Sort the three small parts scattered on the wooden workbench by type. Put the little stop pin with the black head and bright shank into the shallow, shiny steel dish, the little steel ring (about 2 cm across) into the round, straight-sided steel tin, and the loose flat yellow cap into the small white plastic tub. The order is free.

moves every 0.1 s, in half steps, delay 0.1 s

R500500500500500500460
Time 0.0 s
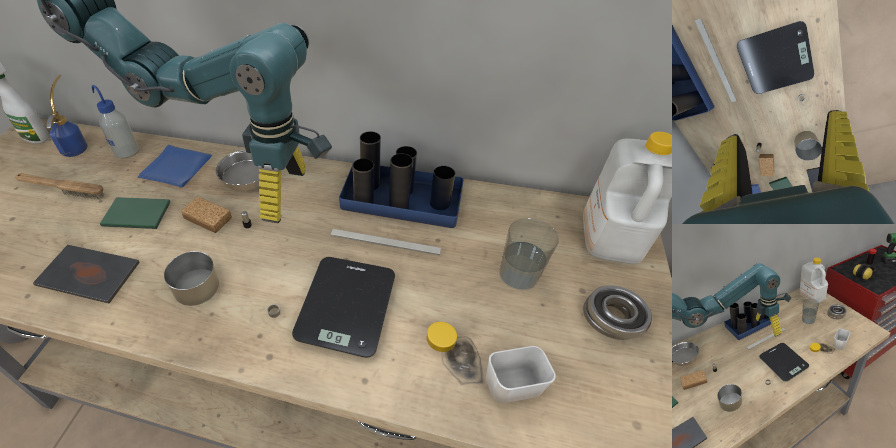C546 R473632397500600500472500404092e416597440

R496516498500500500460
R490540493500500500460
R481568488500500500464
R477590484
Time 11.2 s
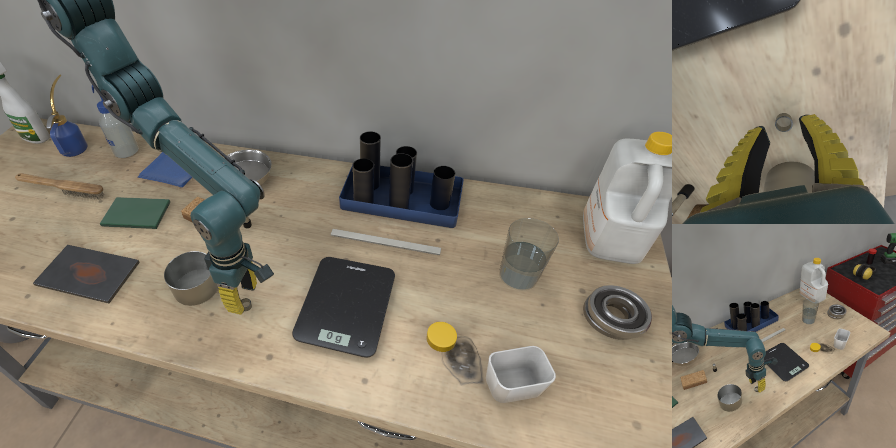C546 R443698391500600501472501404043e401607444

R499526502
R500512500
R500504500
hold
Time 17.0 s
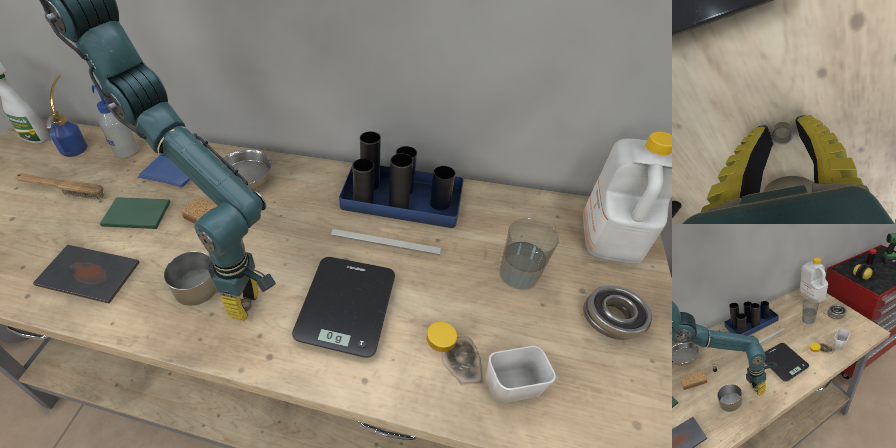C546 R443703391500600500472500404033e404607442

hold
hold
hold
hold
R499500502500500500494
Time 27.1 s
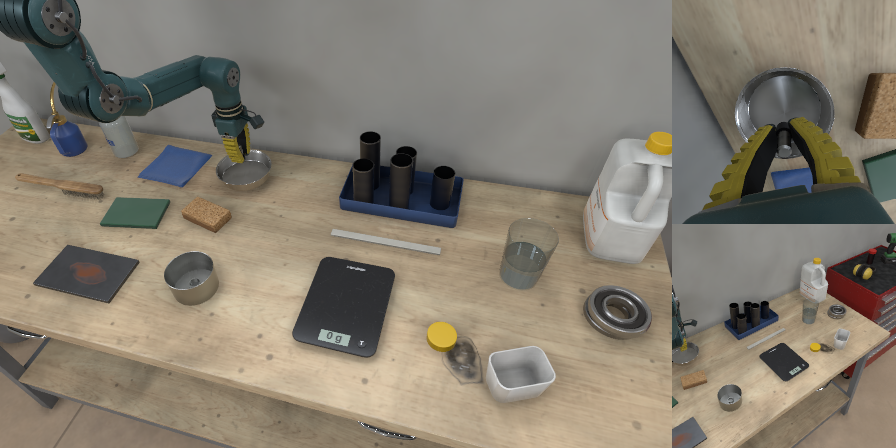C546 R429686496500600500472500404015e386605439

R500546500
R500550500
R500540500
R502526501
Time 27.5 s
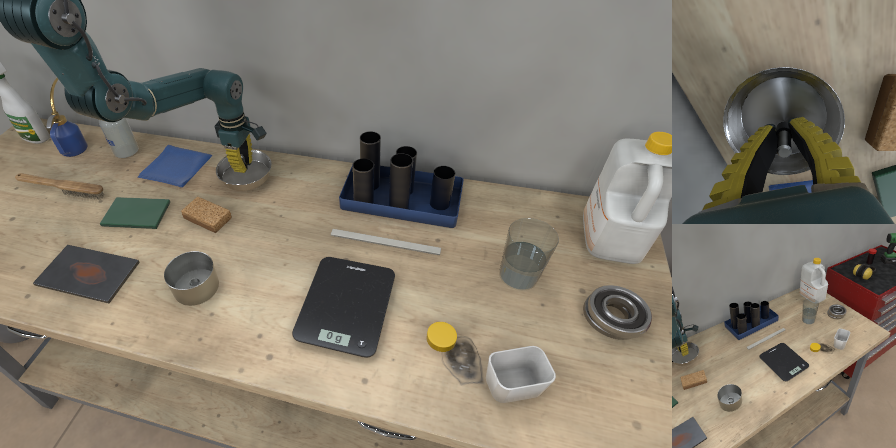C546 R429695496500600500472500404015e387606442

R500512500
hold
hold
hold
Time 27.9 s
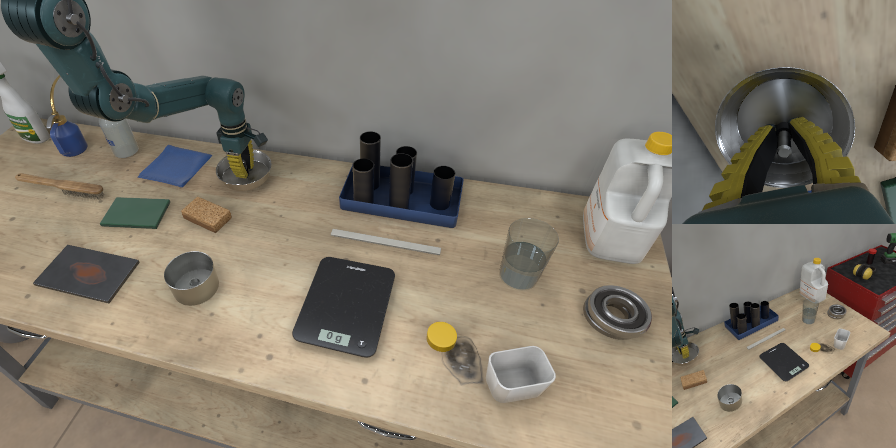C546 R429699496500600500472500404015e388607443

R500500500500500500540
R500498500500500500540
R500498500500500500540
R500494500500500500540
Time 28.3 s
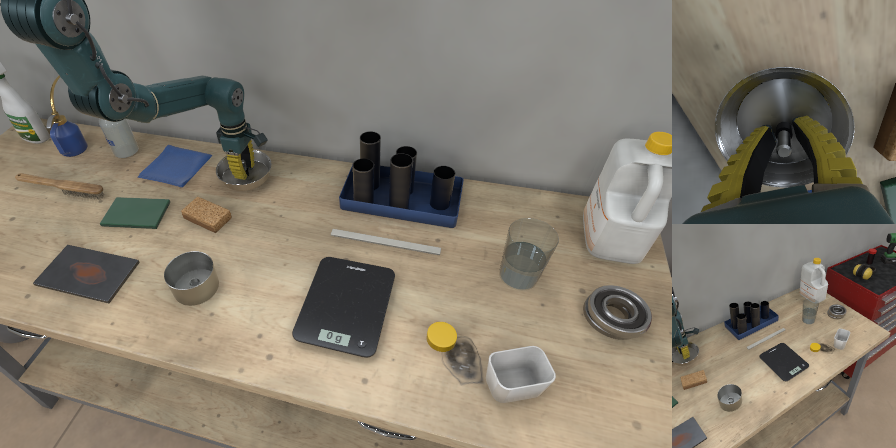C546 R429699496500600500472500404033e388607443

R500474500500500500530
R501452498
R500426496500508500500
R501412485497516501500
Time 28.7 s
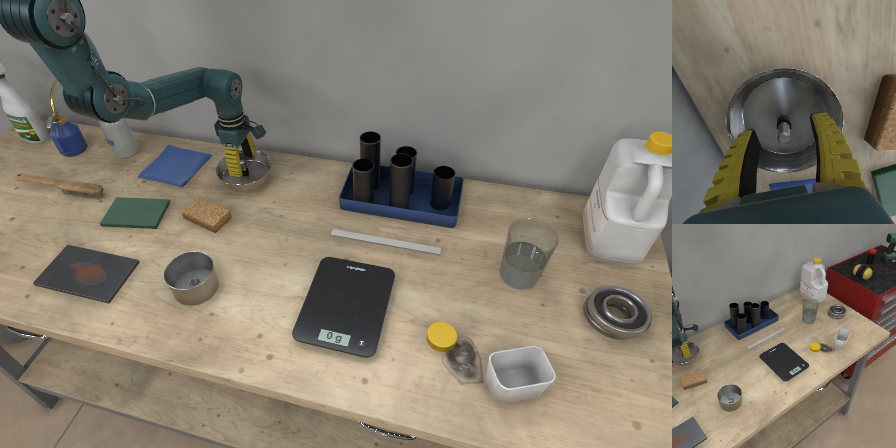C546 R429688496500600501470501405070e386605439

R505428451497518501500
R506458418500518500500
R503486396500518500500
R505500393499520502500
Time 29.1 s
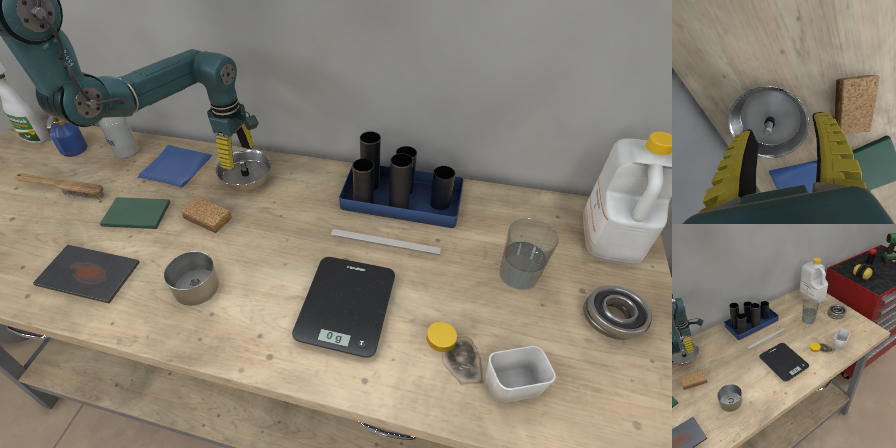C546 R430678483500600501459501409070e380602433

R506506391497520501500
R507508394498518499500
R506510391498518499500
R508510392498520499500
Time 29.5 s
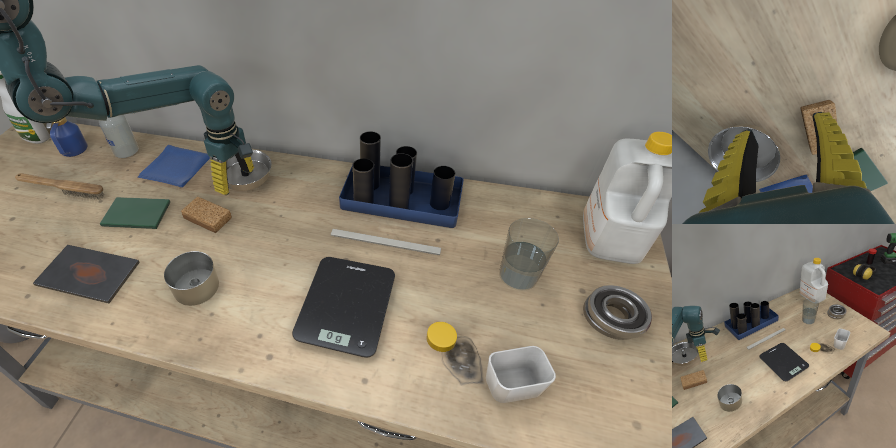C546 R432679460499600501447501415070e367599433

R506508391496520498500
R506508391496518498500
R506508391496518500500
R506510391496518500500
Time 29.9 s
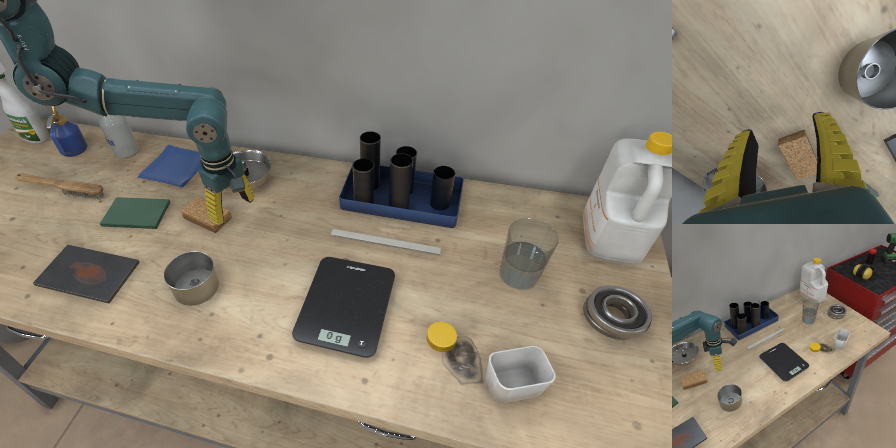C546 R434681437500600502436501424070e363600449

R506508391497518501500
R506508391497520501500
R507508398496520500500
R504508408497518501500
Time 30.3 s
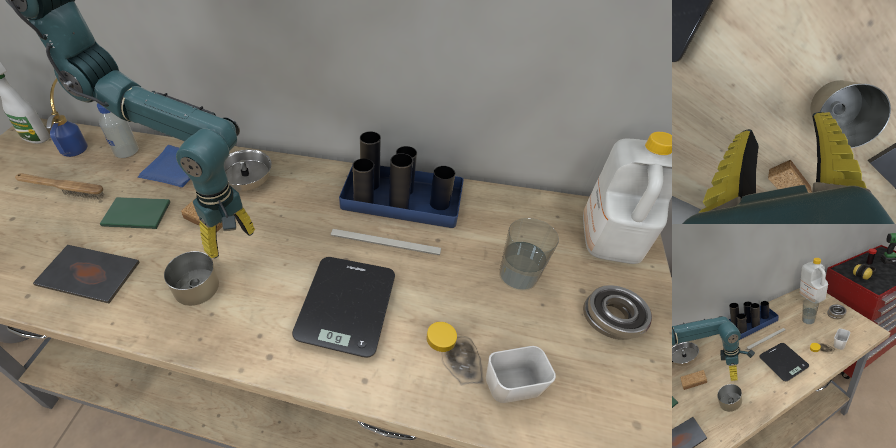C546 R436683414501600501425502434070e376604458

R503506423496518503500
R504502439496518503500
R500502469
R499500488498504499500
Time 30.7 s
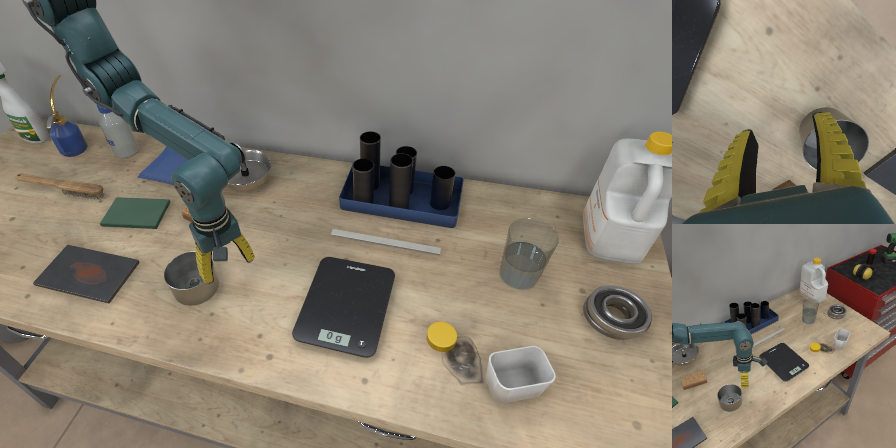C546 R437684400500600501418500443070e388606454

R498502499
hold
hold
B505500500
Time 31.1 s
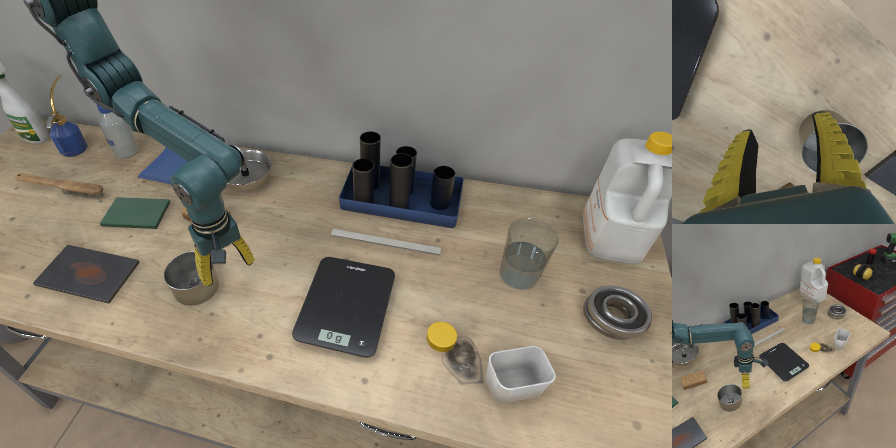C546 R437684399500600500417500444070e389606453

B513500500
B523500500
B531500501
B540500501
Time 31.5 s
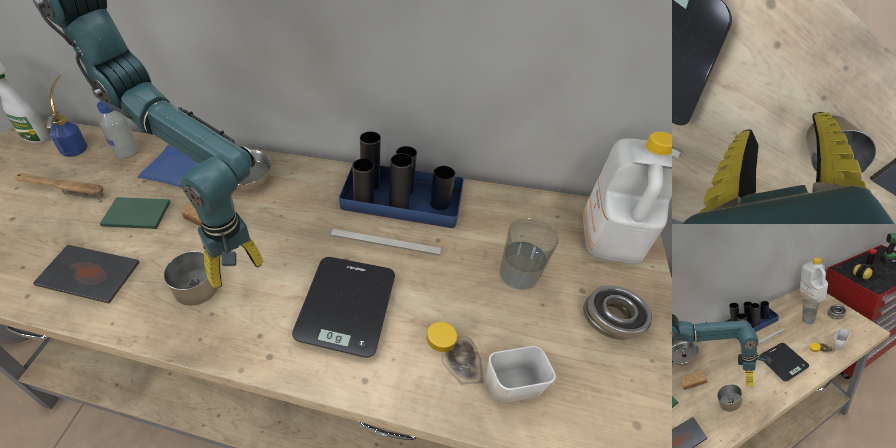C546 R443684397500600500417500444070e394606452

B547500501
B554500500
B559500500
B563500501
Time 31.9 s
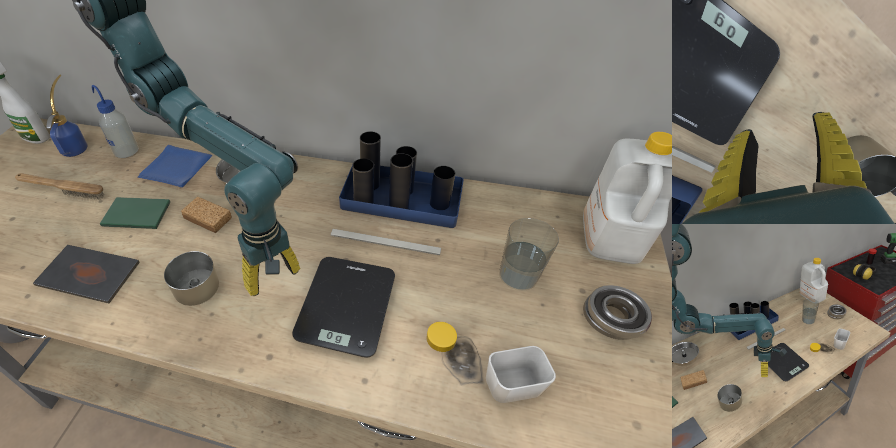C546 R464684392501600500417500444070e413606447

B566500501
B569499501
B569499501
B568500501
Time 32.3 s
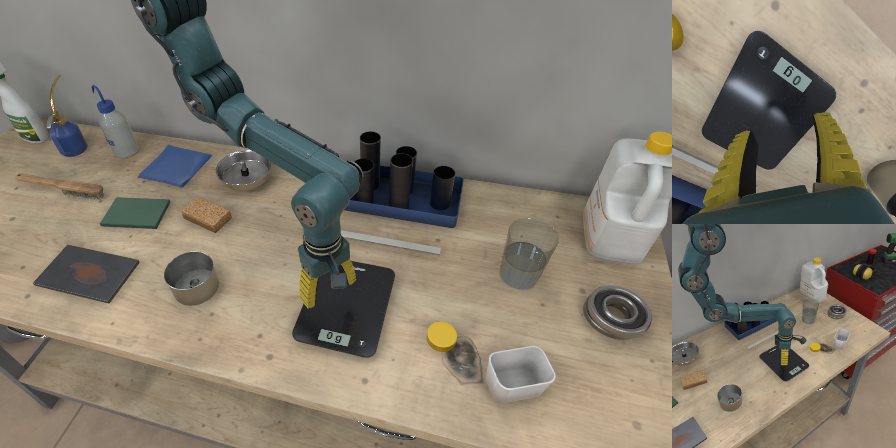C546 R492684383501600500417500444070e440606439

B566500501
B563500501
B559500501
R499500502 B553499501
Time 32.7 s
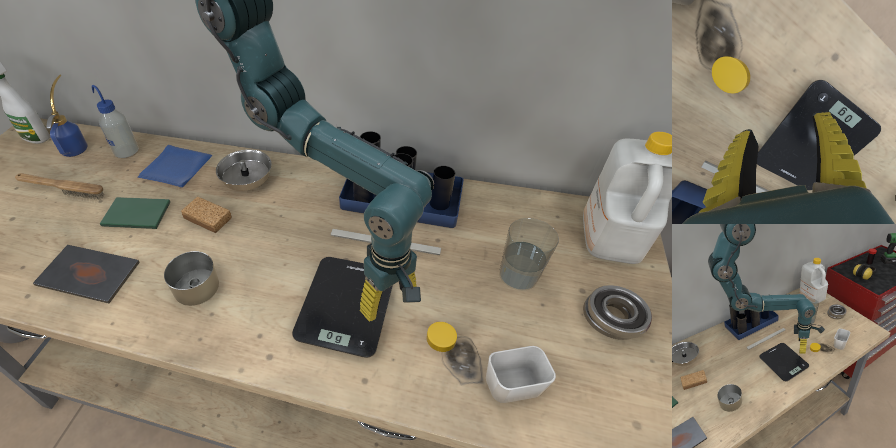C546 R520684376501600500418500443070e468606431

B547499501
B539500500
B531500500
B522500500
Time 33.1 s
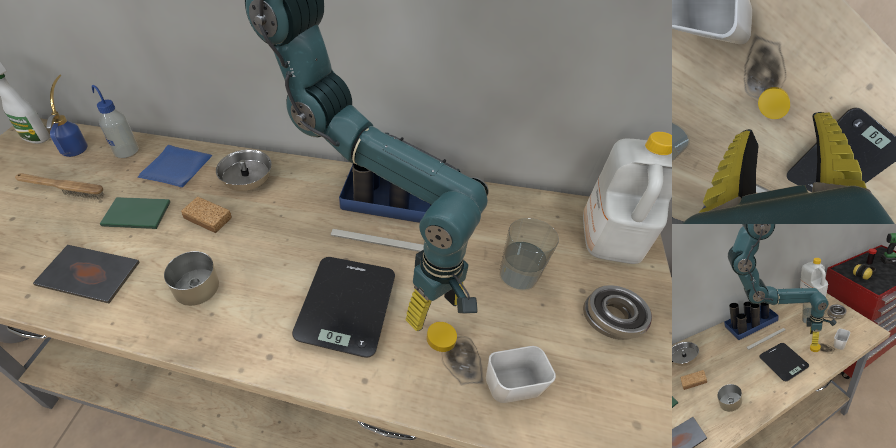C546 R539684371500600500418500443070e489606425

B513500500
hold
hold
hold
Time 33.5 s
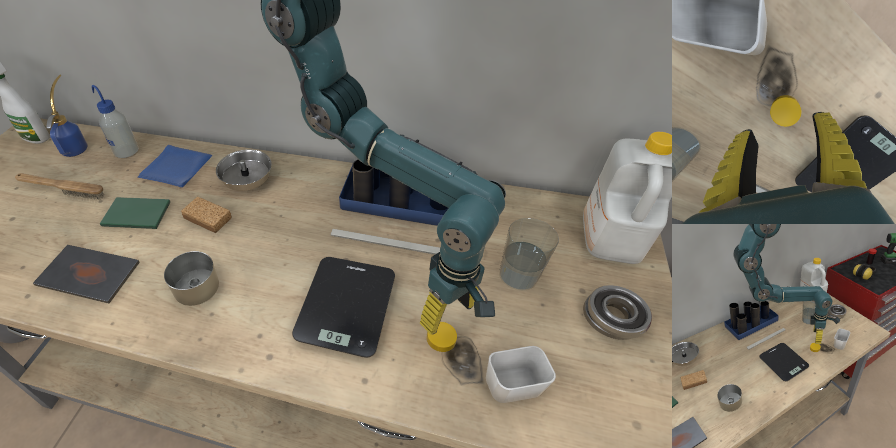C546 R543684369500600500418500443070e495606423

hold
hold
R498524499
R497546496
R498552499
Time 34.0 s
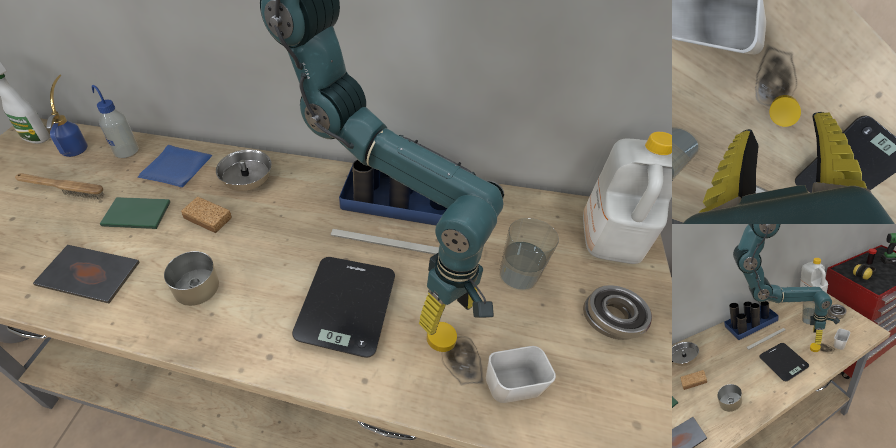C546 R543686369500600500418500443070e495606423

R501550498
R500546500
R500540500
R499530502
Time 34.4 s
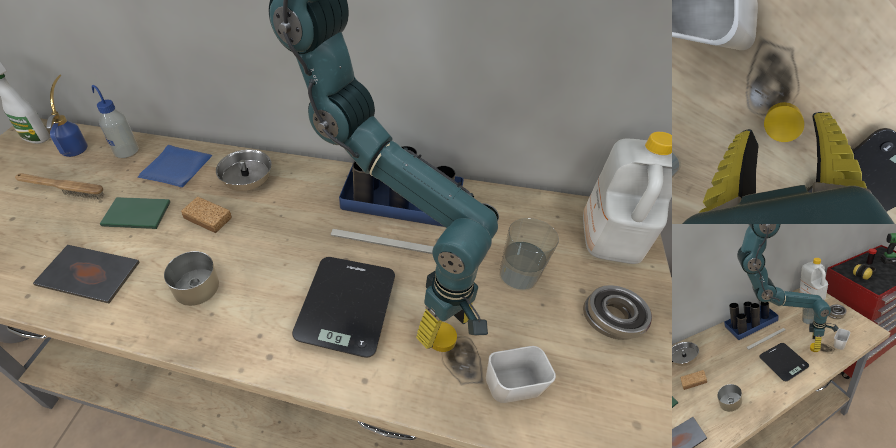C546 R543697369500600500418500443070e498607420

R500518500
R500508500
hold
hold
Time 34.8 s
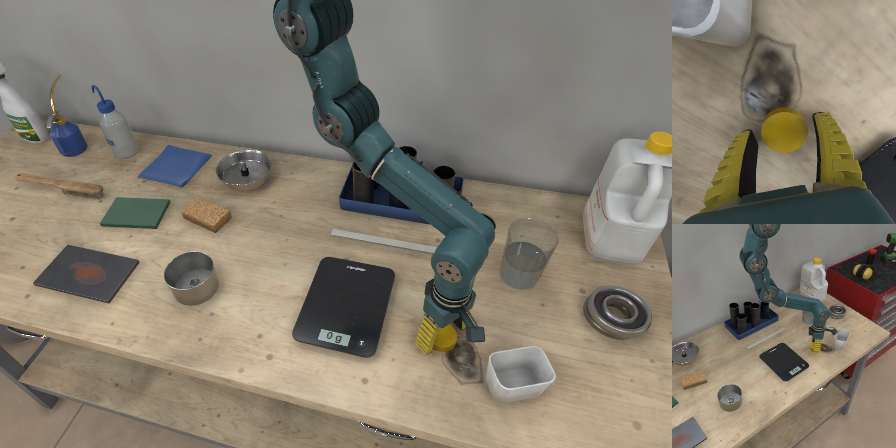C546 R543702369500600500418500443070e500608419

hold
R501500498500500500476
hold
hold
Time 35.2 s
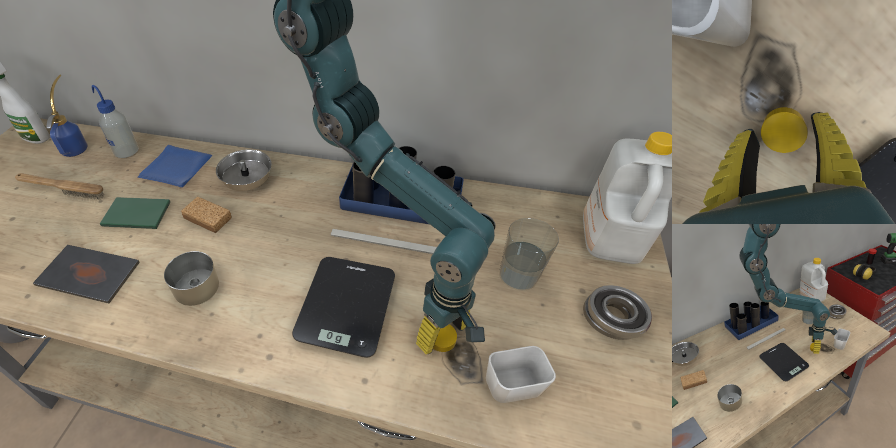C546 R543702369500600500418500443063e500608419

hold
hold
hold
R499496502500502500493
R499476502500508500504
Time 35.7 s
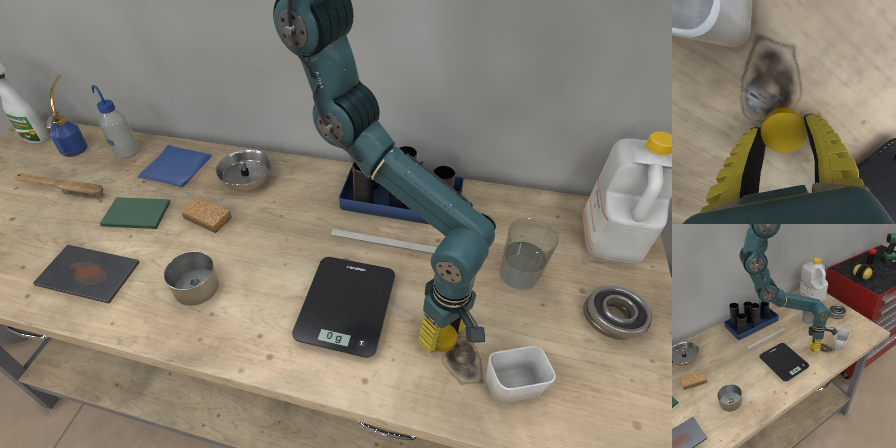C546 R543701369500600500418500443053e500608419

R501450498500514500500
R505426494500518500500
R513412487502520501500
R533422470502520501500
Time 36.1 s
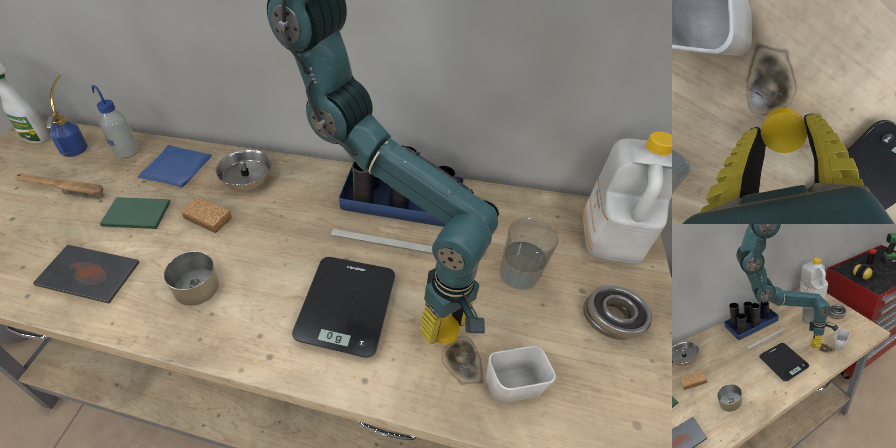C546 R543691369501600499413501451053e497607422

R557442450502520501500
R572466438500520500500
R574486434499518502500
R570498437500518500500
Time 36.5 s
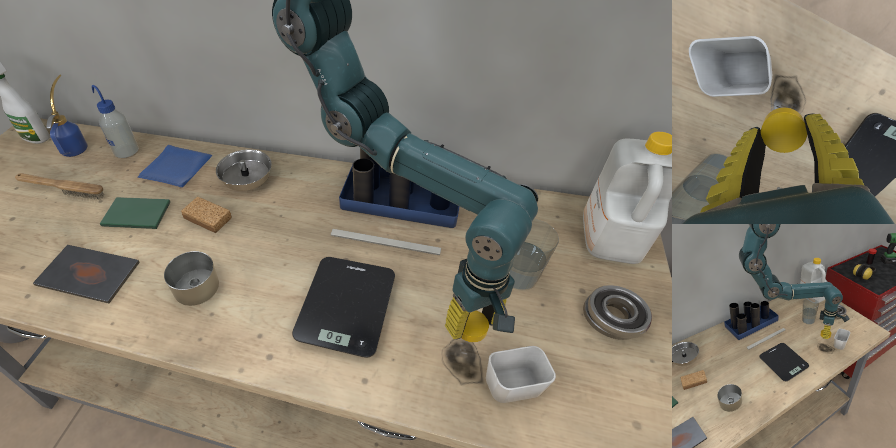C546 R554679359501600500406501465053e506605415

R568500440500520500500
R553502453500520500500
R540500464498518499500
R521502481
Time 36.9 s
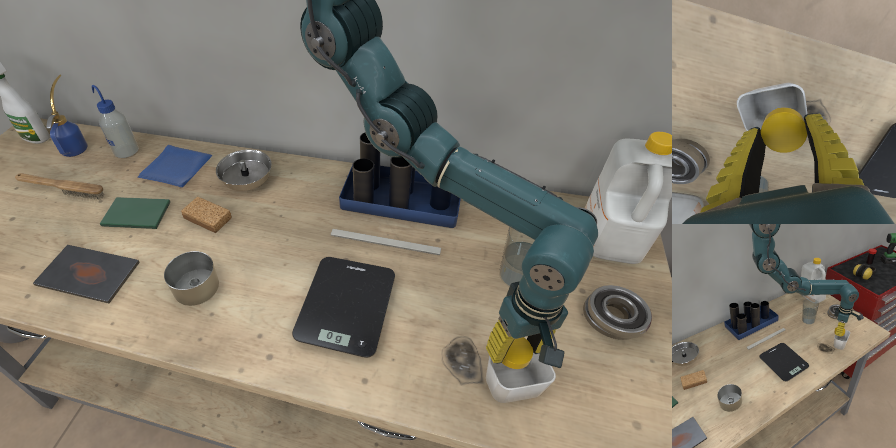C546 R569679347500600501402500479053e522601402

R507500495498504499500
hold
hold
R501512498
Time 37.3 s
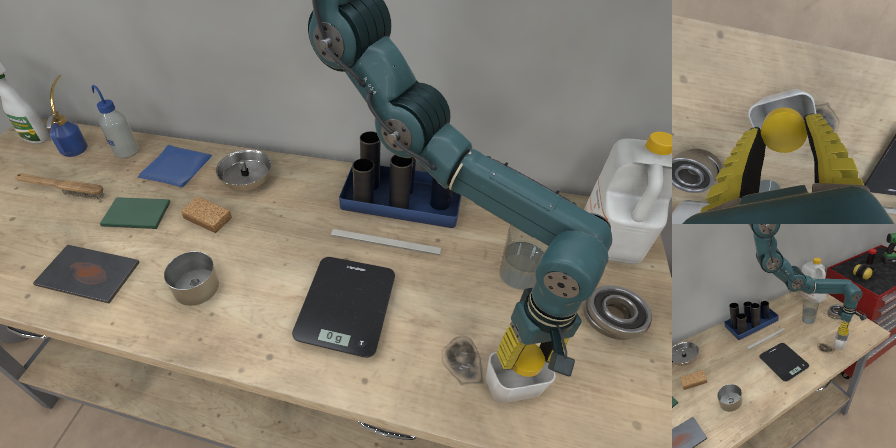C546 R571679345500600500401500484053e525599400

R501528498
R501538498
R500540500
R500534500
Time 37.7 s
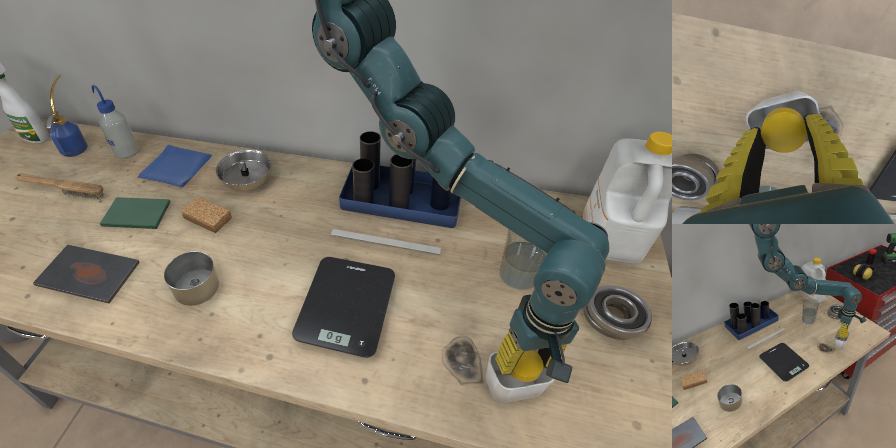C546 R571684345500600500401500484053e527599398

R500522500
R500510500
hold
hold
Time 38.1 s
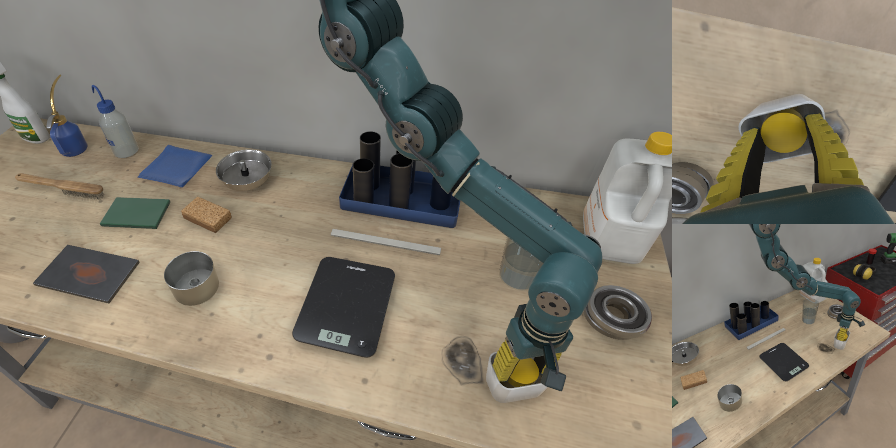C546 R571689345500600500401500484053e529598397

hold
R500500500500500500514
R500500500500500500504
hold
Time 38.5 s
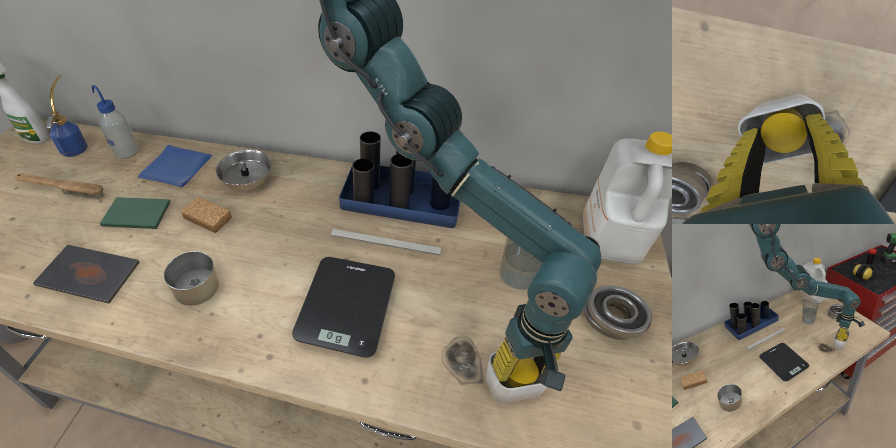C546 R571689345500600500401500484055e529598397

hold
hold
hold
R501478498500500500487
R500456500
